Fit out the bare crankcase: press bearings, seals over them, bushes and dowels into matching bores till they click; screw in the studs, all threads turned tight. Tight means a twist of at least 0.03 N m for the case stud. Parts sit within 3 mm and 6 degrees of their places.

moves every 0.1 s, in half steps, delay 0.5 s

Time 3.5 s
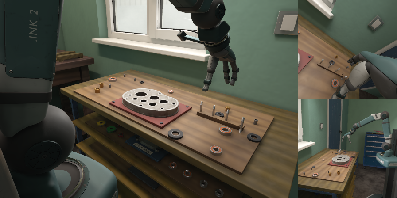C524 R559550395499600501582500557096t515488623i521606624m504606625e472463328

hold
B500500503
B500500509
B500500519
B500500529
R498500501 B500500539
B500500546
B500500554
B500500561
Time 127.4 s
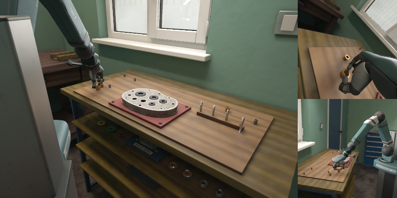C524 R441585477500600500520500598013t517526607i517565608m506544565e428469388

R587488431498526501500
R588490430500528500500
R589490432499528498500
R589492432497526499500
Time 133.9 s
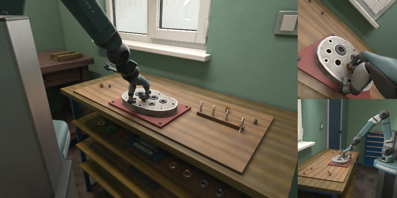C524 R494584428493600494573509567018t517524606i517570606m506544574e436464369

R485482524500492500500
R468488542501484497500
R451492563503478497500
R442494578504476499500
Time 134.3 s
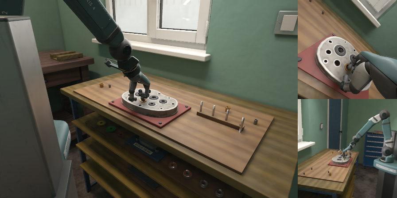C524 R494581428490599491573514567010t517530605i517567606m507544570e435464368

R437496584504474499500
R434500585506474498500
R432502586506476498500
R432504586506476498500
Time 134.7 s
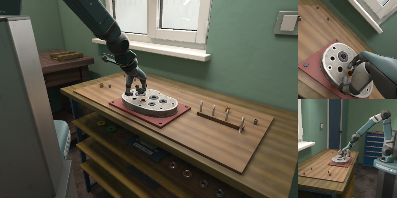C524 R489577435491599490567513573016t517525606i517569607m506544574e433464367

R432504586506476498500
R432504586506478498500
R432506586506480498500
R432510586506480500500
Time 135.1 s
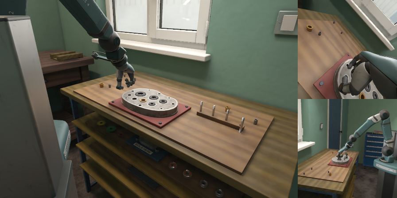C524 R477577452495600491552510585017t517525606i517569607m506544574e432464372

R433512584506482500500
R434512581506482500500
R437514578506484500500
R445518569506486500500
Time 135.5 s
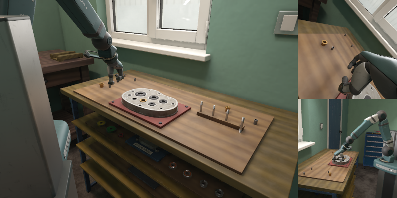C524 R463578470498600494537506593017t517525606i517569607m506544574e432466381

R457520554504490501500
R470520535504494501500
R481518519502496499500
R491512509502498499500
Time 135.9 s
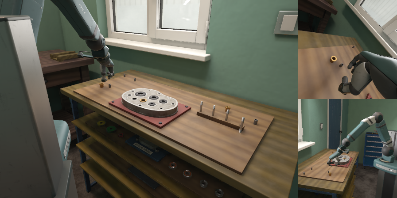C524 R450580488499600497524503597017t517525606i517569607m506544574e431471392

hold
hold
hold
R496508499
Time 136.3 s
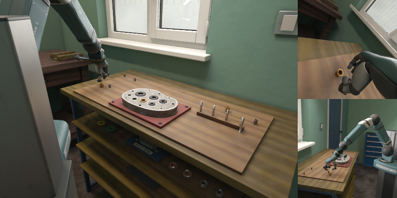C524 R442584498500600500517500599017t517525606i517569607m506544574e430475401

R492516501500498500500
R494518500
R498516501
R500512500
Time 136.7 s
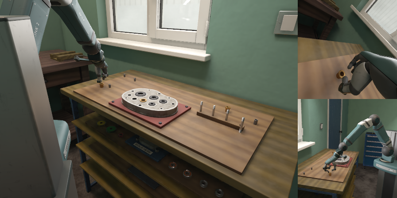C524 R441585499500600500517500599017t517525606i517569607m506544574e429476402

R500508500
hold
hold
hold
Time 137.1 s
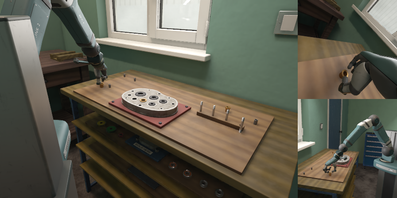C524 R440588499500600500516500599017t517525606i517569607m506544574e429477404

Rt500505500i500495500
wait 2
Rt501502500i501495500
Rt500498500i500499500
Rt500500499i500497499m500500498
